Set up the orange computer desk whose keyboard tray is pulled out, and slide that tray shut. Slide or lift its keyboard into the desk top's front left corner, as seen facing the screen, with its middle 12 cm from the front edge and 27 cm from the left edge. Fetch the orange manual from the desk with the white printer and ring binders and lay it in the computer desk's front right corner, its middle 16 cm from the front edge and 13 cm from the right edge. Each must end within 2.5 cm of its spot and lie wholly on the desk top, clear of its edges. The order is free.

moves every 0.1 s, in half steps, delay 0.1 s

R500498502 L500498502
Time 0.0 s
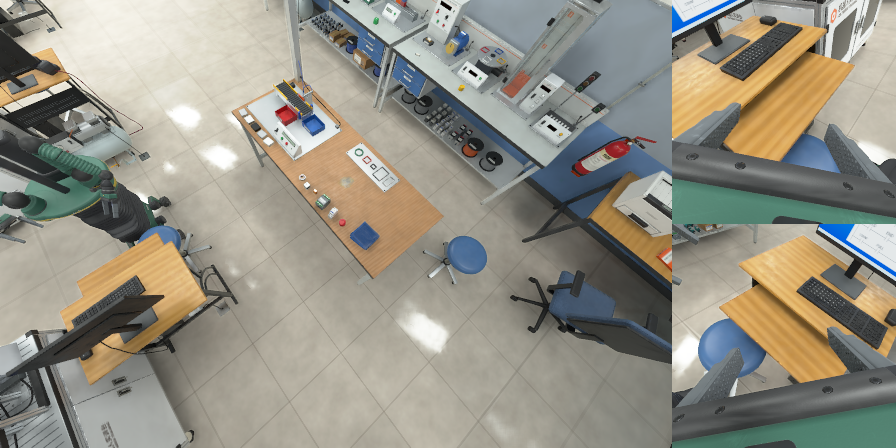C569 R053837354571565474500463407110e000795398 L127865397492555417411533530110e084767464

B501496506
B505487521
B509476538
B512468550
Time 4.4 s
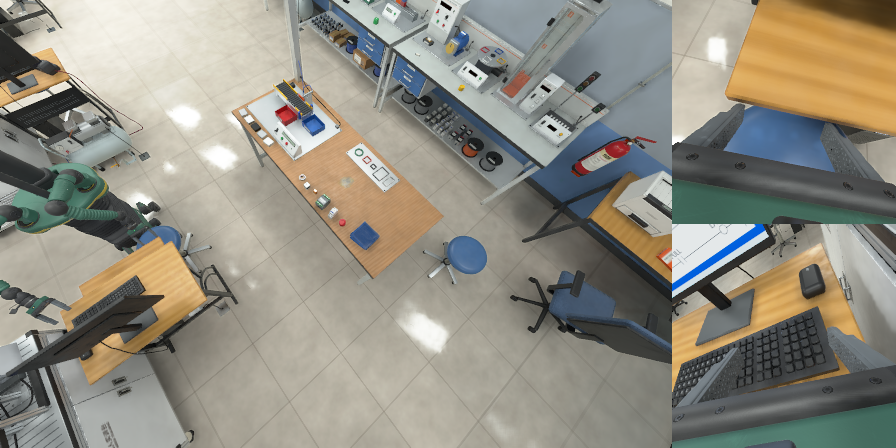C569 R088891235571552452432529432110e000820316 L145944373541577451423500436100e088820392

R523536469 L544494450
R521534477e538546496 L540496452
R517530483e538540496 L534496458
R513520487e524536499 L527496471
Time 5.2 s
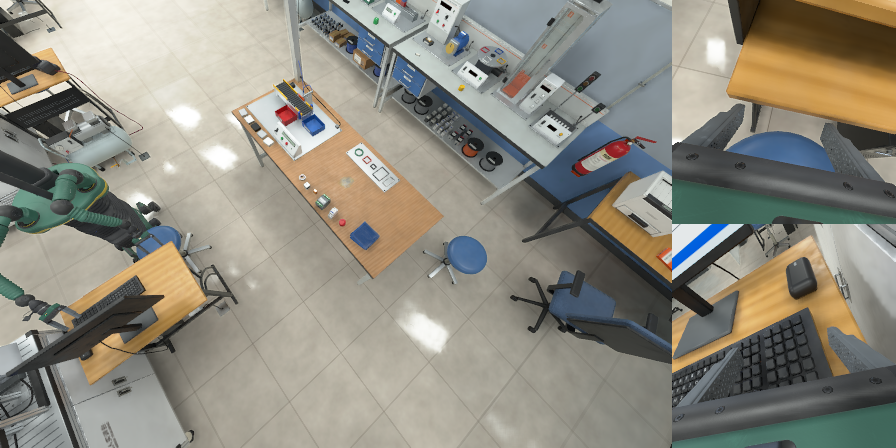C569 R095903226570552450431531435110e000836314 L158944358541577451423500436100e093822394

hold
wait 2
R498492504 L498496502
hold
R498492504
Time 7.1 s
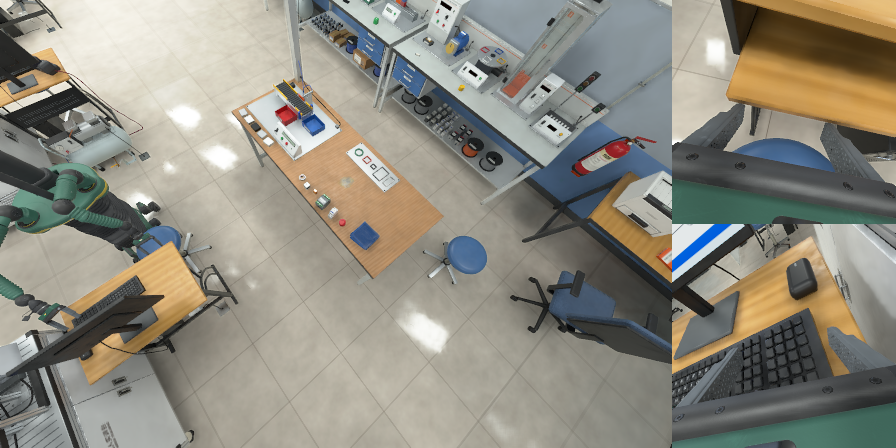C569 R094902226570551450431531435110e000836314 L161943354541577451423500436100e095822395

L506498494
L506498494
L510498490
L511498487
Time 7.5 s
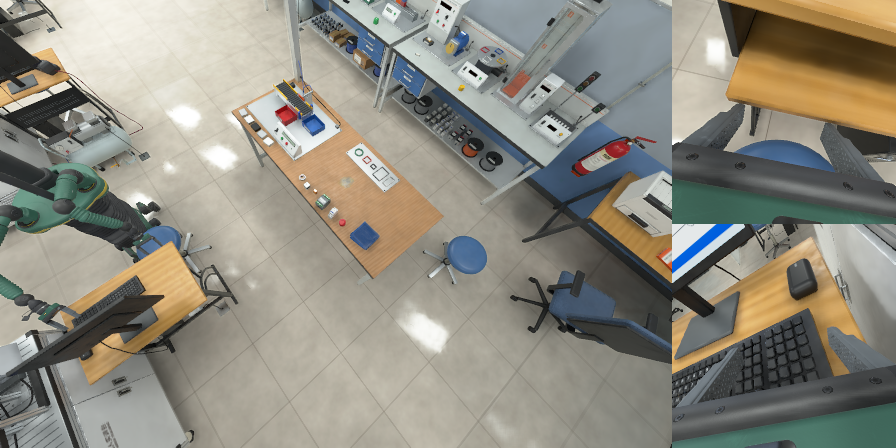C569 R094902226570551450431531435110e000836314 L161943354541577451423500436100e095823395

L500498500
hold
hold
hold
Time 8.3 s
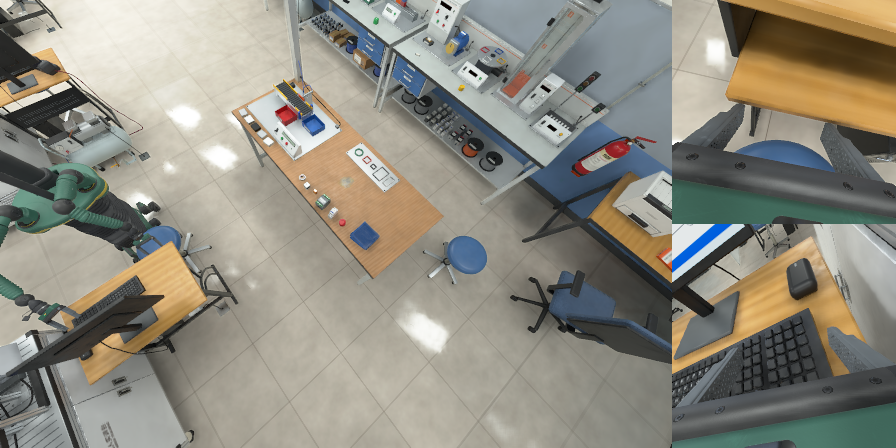C569 R094902226570551450431531435110e000836314 L161943353541577451423500436100e095823395

L487454519
L489426517
L492406510
L496392504
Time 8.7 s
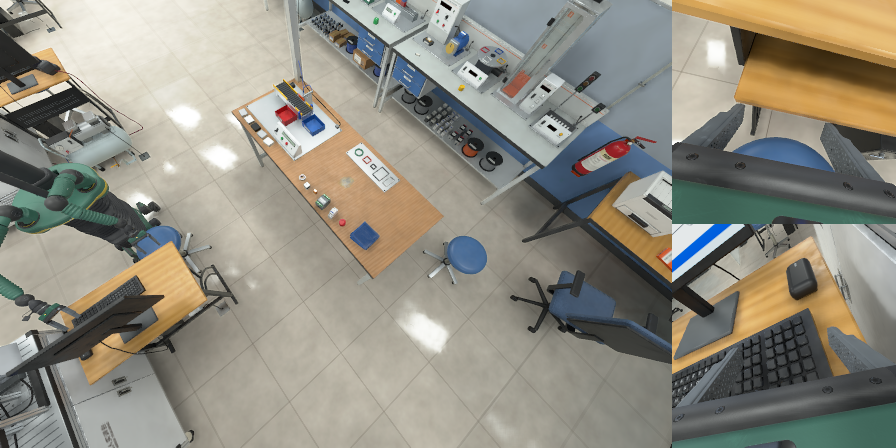C569 R094902226570551450431531435110e000836314 L158932356541577451423500436100e093814397

L500388504
L502390500498500500500
L501404482496500500500
L502424462494498502503
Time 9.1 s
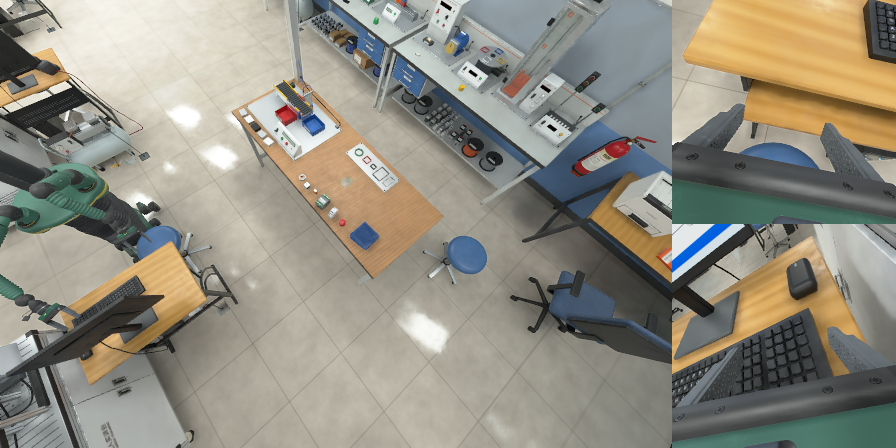C569 R094902226570551450431531435110e000836314 L158910356541576450423500436100e089795408

L505454432488498503500
L506480408484496503500
L505496394482496503500
L505498390480496503504
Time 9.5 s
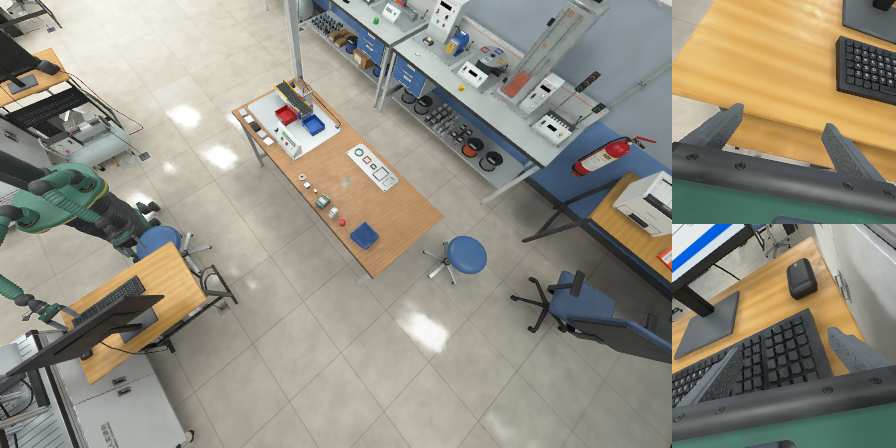C569 R094902226570551450431531435110e000836314 L159902340541572444425493435103e090793411

L505498388480496503500
L505498396482496503500
L501498436488498503500
L499498478
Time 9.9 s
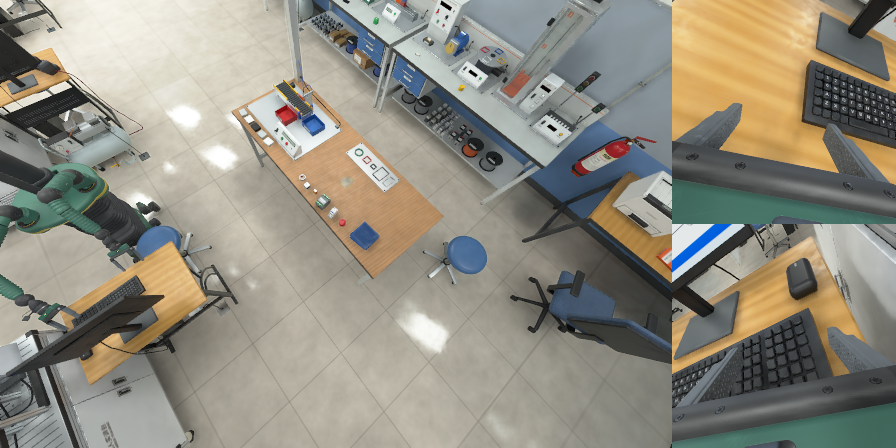C569 R094902226570552450431531435110e000836314 L161902317541566437427483434107e092803403

L500496500
hold
L500498496496500500500
L502500456490498500500
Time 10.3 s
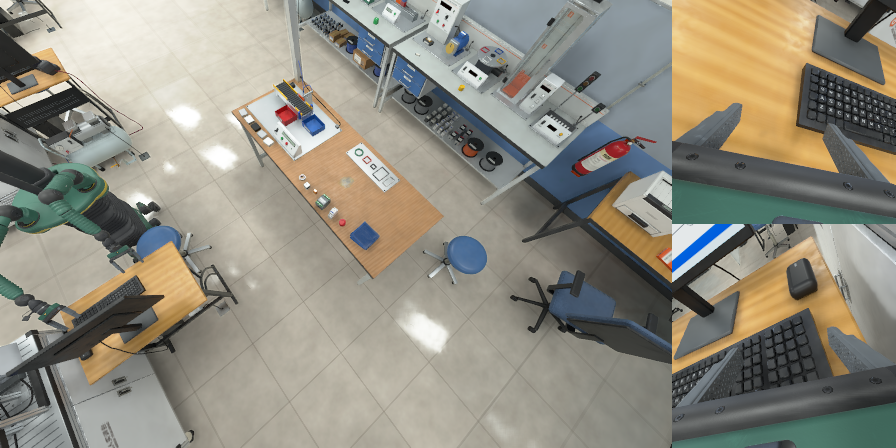C569 R094902226570551450431531435110e000836314 L161902316541565436427481434107e093805402

L504500414486496503503
L505498396482496503500
L508498402482496503500
L505496426486496503500
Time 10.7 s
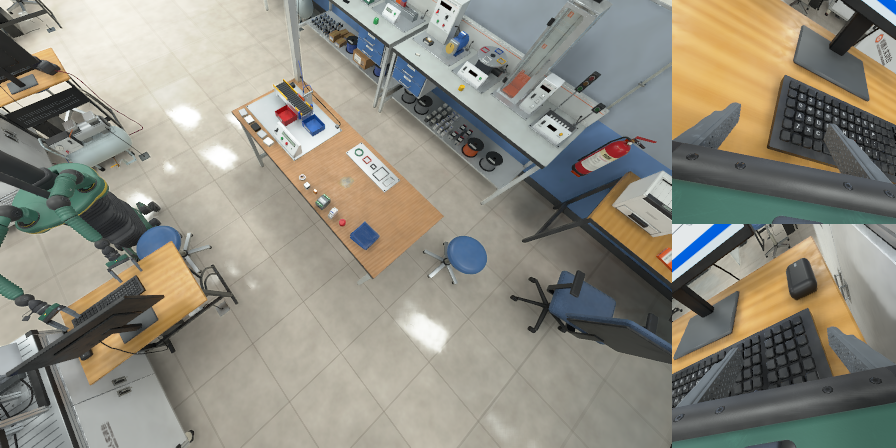C569 R094902226570552450431531435110e000836314 L162903298541559431429474435110e095815398

L504494456490496502500
L501494480
hold
hold
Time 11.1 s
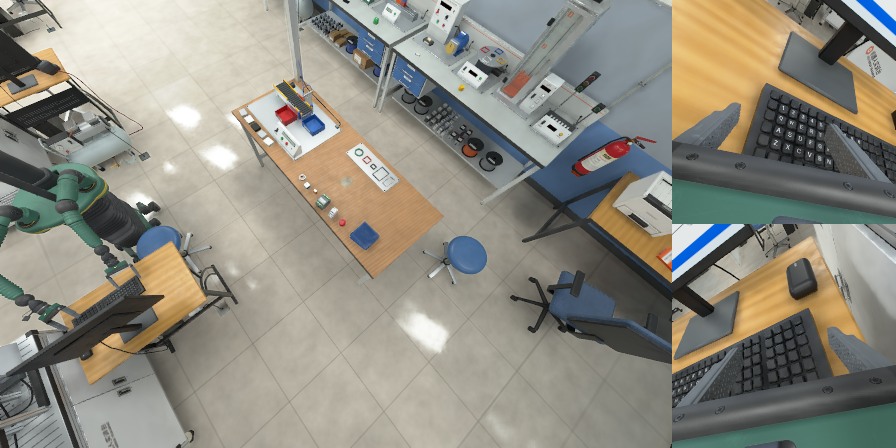C569 R094902226570552450431531435110e000836314 L162902289542556429431469435110e097825395

hold
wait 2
R500500502 L498502500498500498500
R500508502 L496508498
R500516502 L492516496
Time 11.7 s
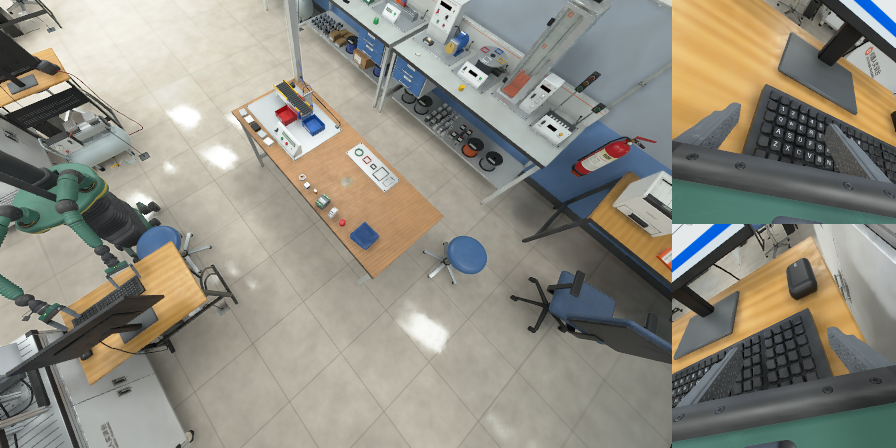C569 R094902226570551450431531435110e000836314 L162903289542556428431469435110e096825395

R500520502 L492520496498500498500
R502518502500502500500 L494516496
R502512502 L494510498
L498504500
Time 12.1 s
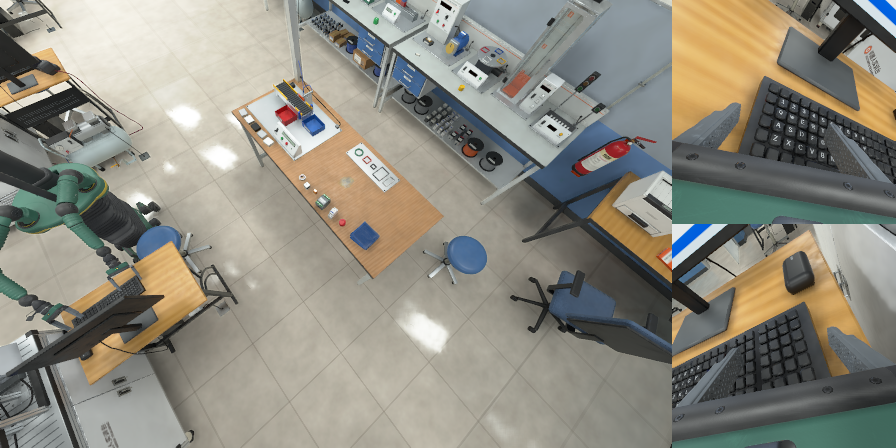C569 R095907226570552450430531435110e000840314 L161907287543554428430469435110e094829392

R498496502 L498498502
hold
hold
hold
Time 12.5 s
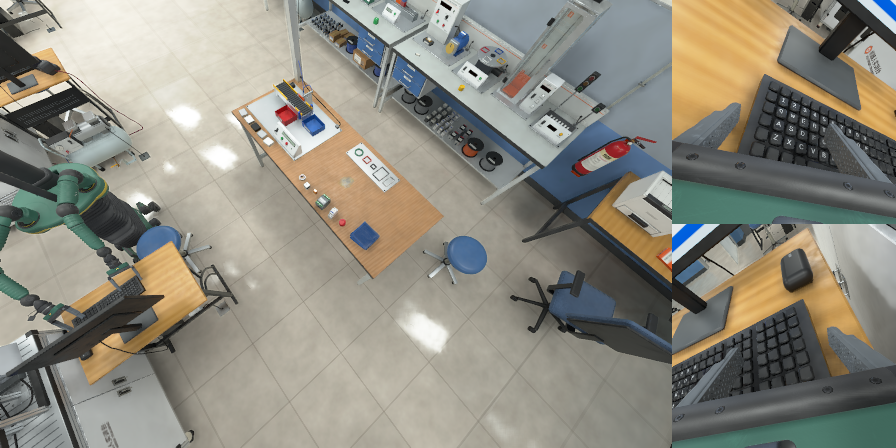C569 R095908226569552450430531436110e000840314 L161908287543554428430469435110e093830392

hold
hold
L500498506
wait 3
R502496504 L496496502
R504496506 L494496498
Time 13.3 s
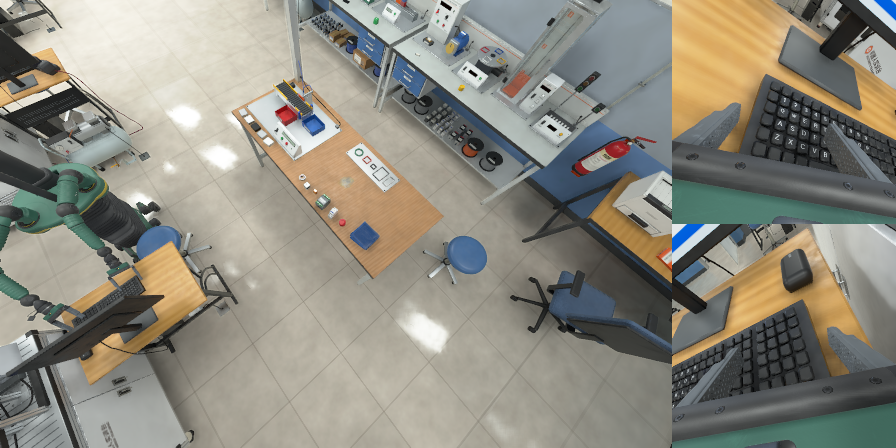C569 R095908226569552450430531436110e000840314 L161908287543554428430469435110e093830392

R506496510 L492496496
R506494510 L492496496
R506494510 L492496498
R506496510 L492496498
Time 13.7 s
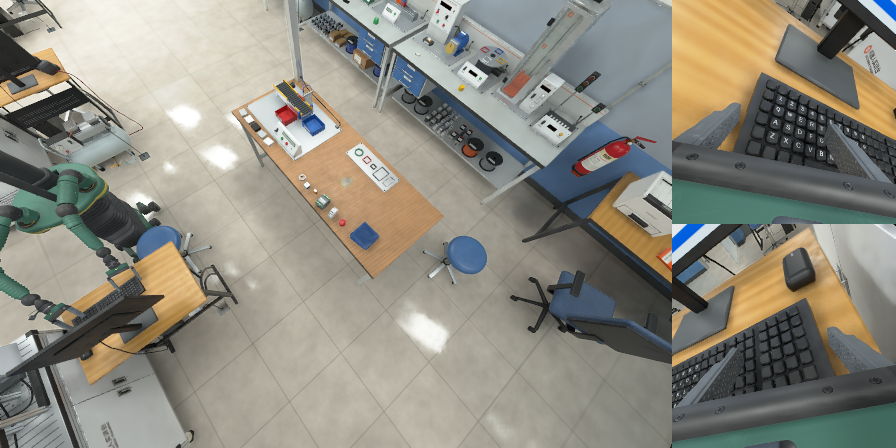C569 R096908226569552450430531436110e000840314 L160908286543554428430469435110e093830391

R507498512 L492498496
R506496510 L492498496
R511496512 L488496495
R500496502 L498496504
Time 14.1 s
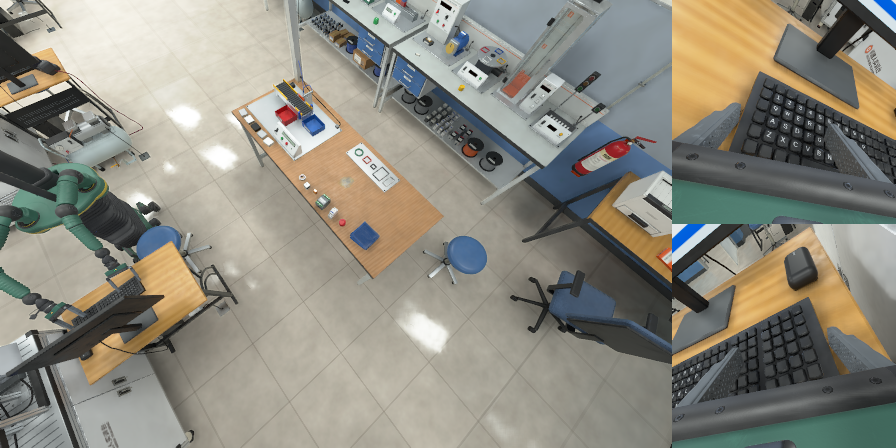C569 R096908227569552449430531436110e000839314 L159908285543555428430470435110e092831391

hold
hold
hold
hold
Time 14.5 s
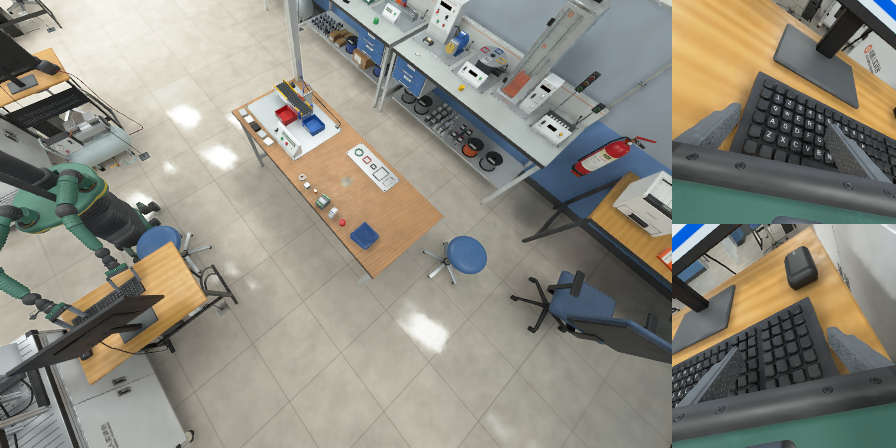C569 R096908227569552450430531436110e000839314 L159908285543554428430469435110e092831391

hold
R500496504
R504496508
R513496521 L507498514
R528496539 L517498527500502500500
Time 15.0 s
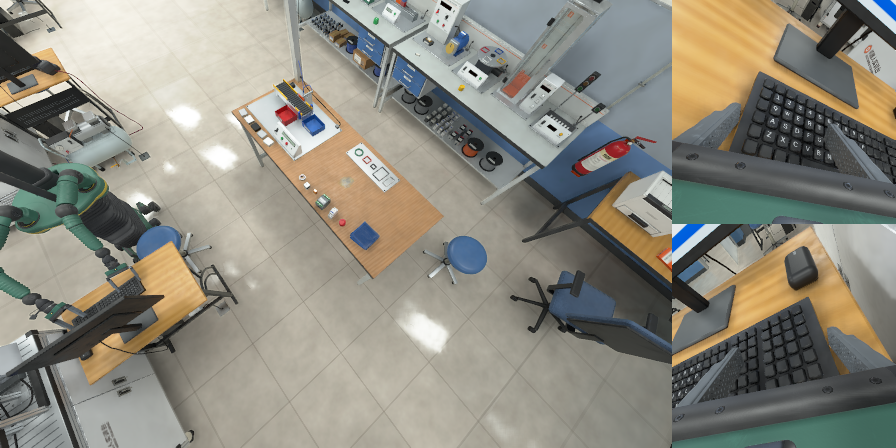C569 R097908228569552449430531436110e000839314 L159908285543554428430469435110e092831391

R545496562500500498500 L536496550e525482517
R560494579 L551496568498504500500
R566494589502502500500 L557496575
R568494593 L560496579498504502500
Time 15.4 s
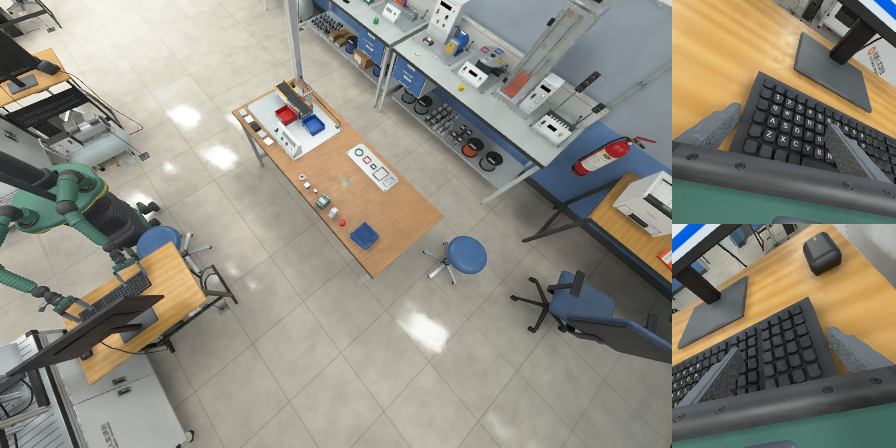C569 R105908240568551448429530436110e003833315 L169908297542554427429470436110e096826394

R568496595 L562496579
R568496593500500498500 L562496577498504502500
R566494593500502498500 L560498577
R566494593 L560498579500504502500
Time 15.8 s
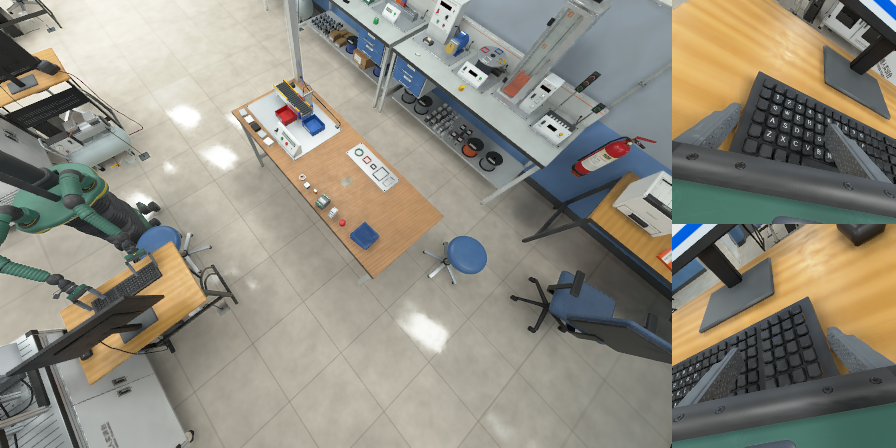C569 R118908257567551447428530438110e014826320 L183908313541554426428470438110e107822403

R566496591502500498500 L557498575
R562496583502500498500 L553496570498504502500
R547496566 L538496552
R532496547 L524498533
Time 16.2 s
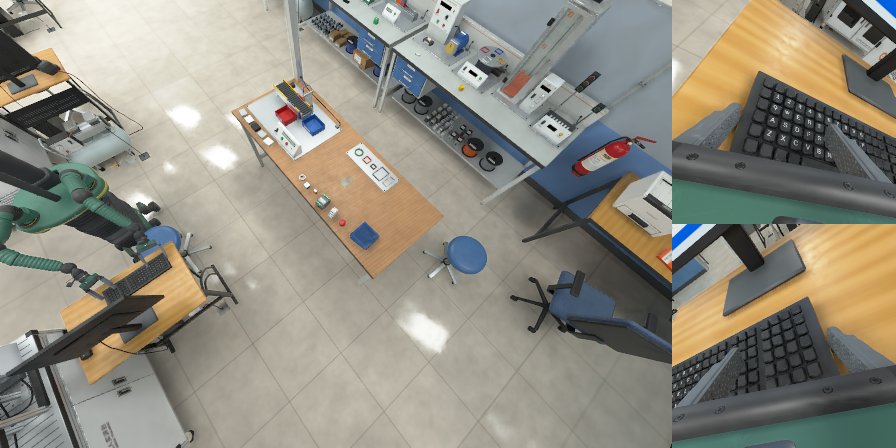C569 R130908274566551446427530439110e026822326 L195908329539554426427470439110e116822413

R517496527 L509498514
R509496514
hold
L492498498
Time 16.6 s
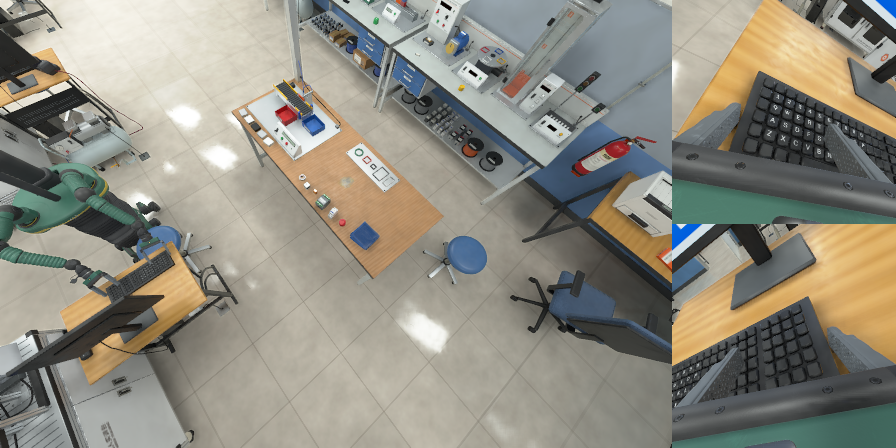C569 R133908278566551445427530439110e029822329 L198908332539554426427470439110e118823416

hold
hold
R502494504 L494496498
R498490502 L498494500
R494482498 L502490504
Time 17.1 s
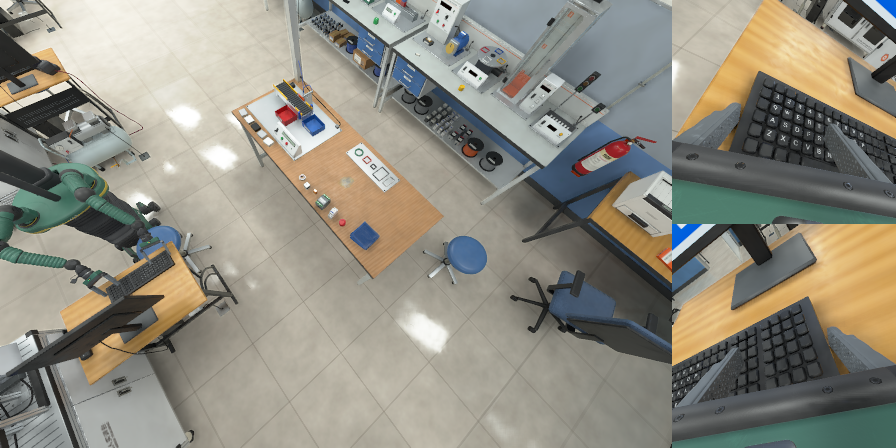C569 R133908278566551446427530439110e029822328 L198908332539554426427470439110e118822416

R488470493 L504482508
R480460491498500500500 L509472514
R478448493496496502494 L511462514
R476444503492490506500 L507454516
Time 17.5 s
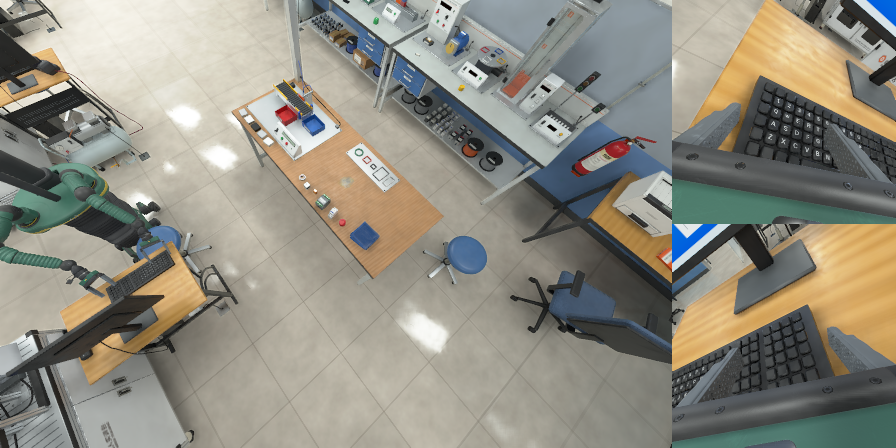C569 R131903276567551446427531439110e026818328 L200905334539554425427469440110e119821417

R475446513486486511495 L499448520502500500500
R473452525481480515500 L489446527504500498500
R469458531477474517495 L477448533506500498500
R468462537475470519500 L466450540506500500500
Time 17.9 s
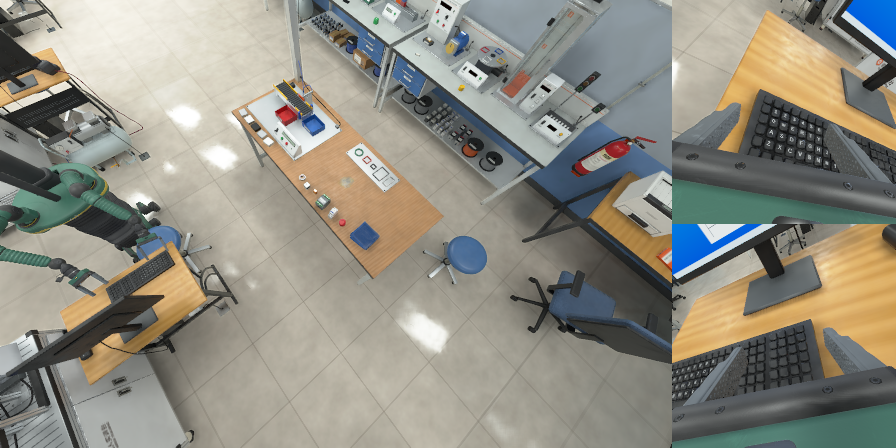C569 R126892279569551448432519429100e021807331 L200895338539555426426470439110e117813420

R468464541473470519495 L458452544508498500497
R470464541473470519500 L454454546510498498500
R470464541473470521495 L452454546510500498500
R470464541473470521500 L452454546510500500500
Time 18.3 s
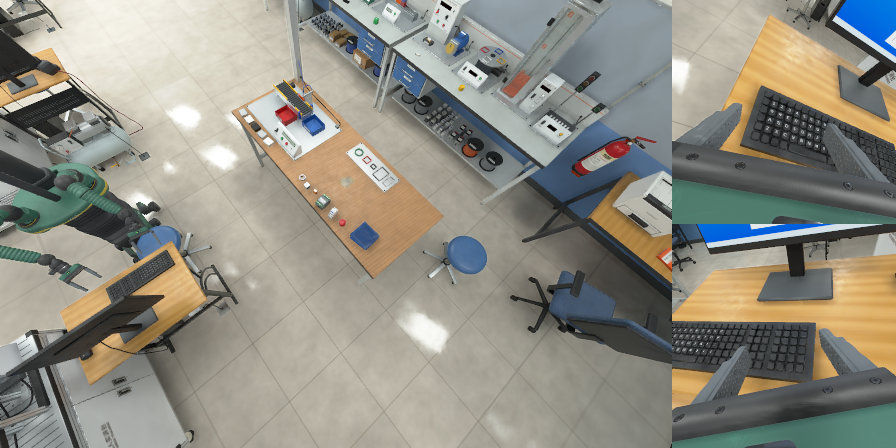C569 R119885287572551454449495414090e014797335 L192885346541558429427474437107e109798424

R468466541473470521495 L454454546510500500500
R468466541473468519500 L452454546508500500500
R468466541473468519496 L452456546508500500500
R468464539473470521500 L454456546510500500500
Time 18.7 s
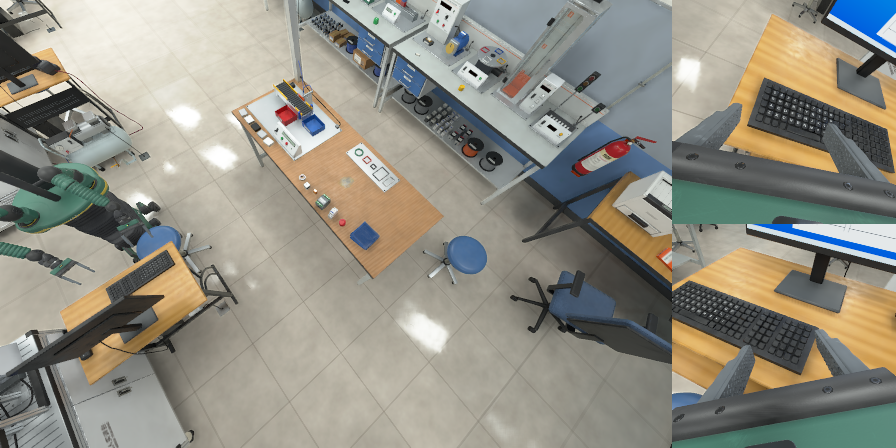C569 R113878296574553460472470409080e008787342 L183875356541562433427479435107e099785431

R470464541473470521495 L454454548510500498497
R470466541473470519500 L454454548510498498500
R466466540473470519495 L452454546510498500496
R466466540473470519500 L452454546510500500500
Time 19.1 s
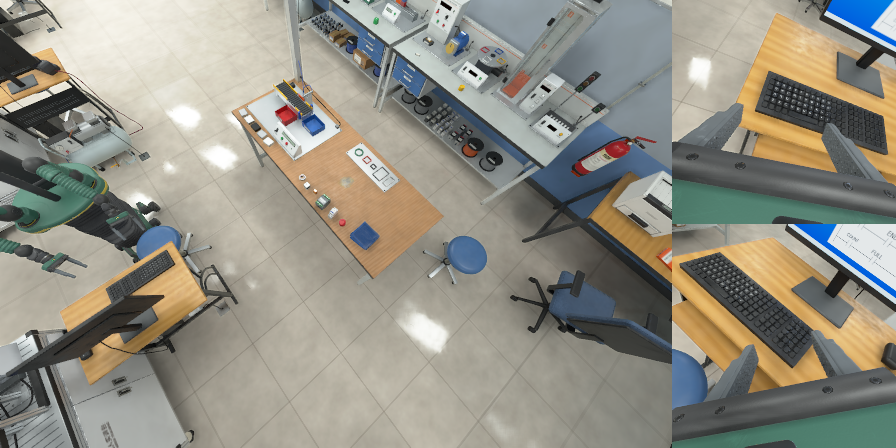C569 R106871305574557465498449414071e002779351 L173866366543565438427485433104e087775438

R468464541473470521495 L454456548510500500500
R470464541475470521500 L454456546508500500500
R468466541475468519495 L456454548508498500500
R466466540473468519500 L456454548510498500500
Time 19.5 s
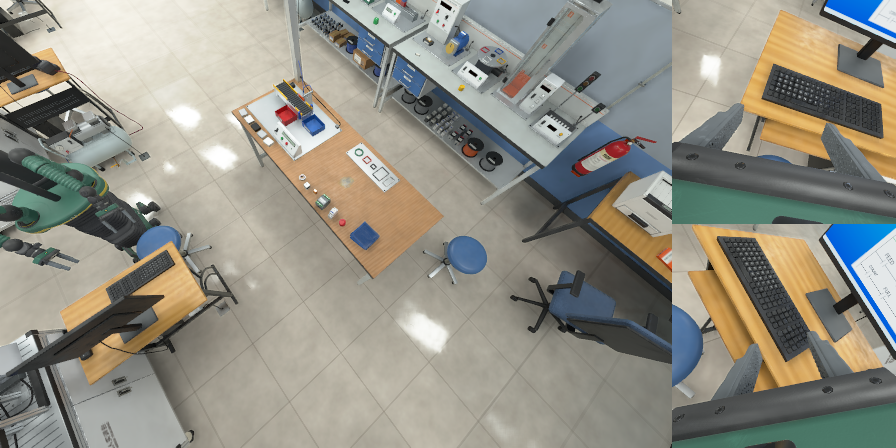C569 R099864313573561469525434429061e000773361 L163857376544569442427489432102e074769447

R466466540473470519496 L454454546510500500497
R468466539473470519500 L454454546510500500500
R470466539475470519500 L456456546510498500500
R473468533479474517500e448504504 L462460540508498498500
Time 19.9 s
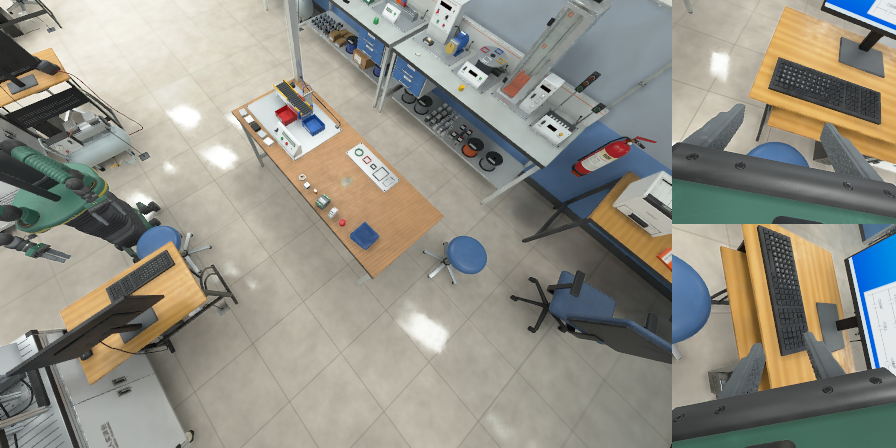C569 R092858322570566472550428452052e000770368 L154847386545572447428494431099e062766459

R477472527483478513500e454506498 L467466534508500498500
R485478519486484509500e468506497 L479476523506500500500
R491484512492490506497e480504499 L487484515
R496492506496496502497e490502496
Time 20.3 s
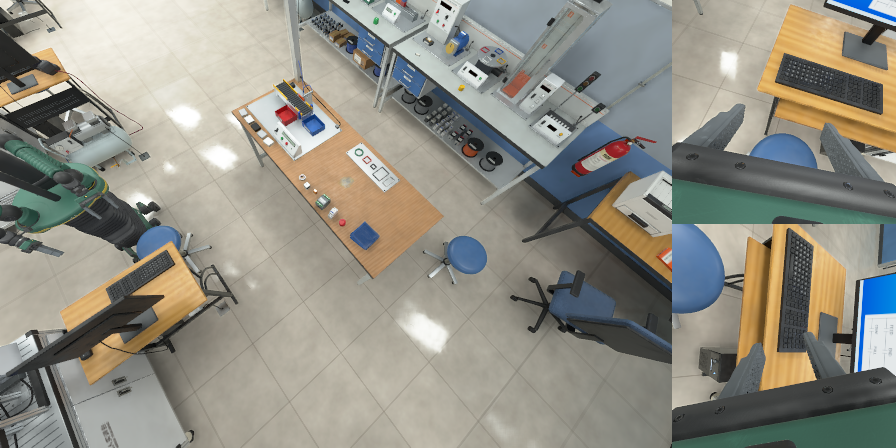C569 R087853327567570474564428472052e000770369 L147841393547574451428499430099e053767467

R498494504e496500496
Re498500498 L498498502
hold
hold
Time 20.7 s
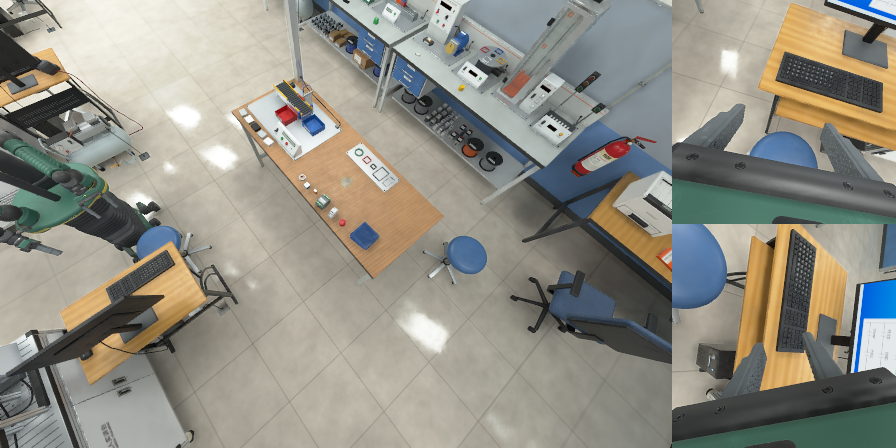C569 R087852328566570473565428474049e000771369 L146840394546574452428499430099e052767468

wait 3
R498498502 L498496500
R498500502 L498496498
hold
hold
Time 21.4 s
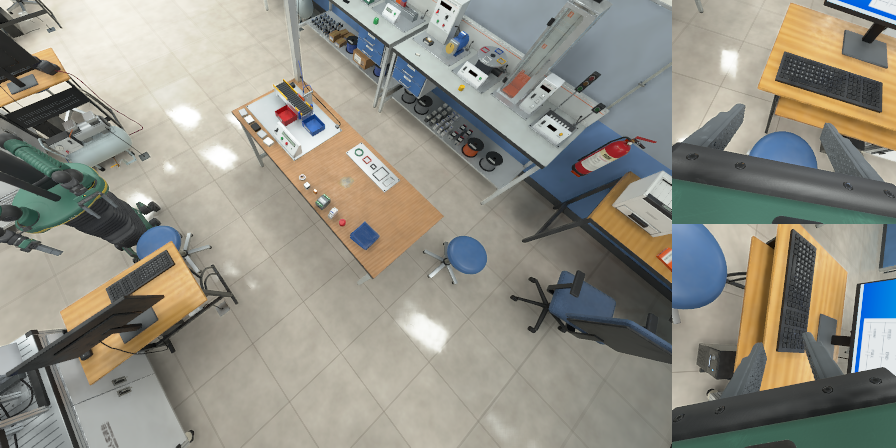C569 R086852328567570474565428474049e000771369 L146840393546574452428499430099e052767467

hold
B498501503
B491505511
B481511523
B470516535
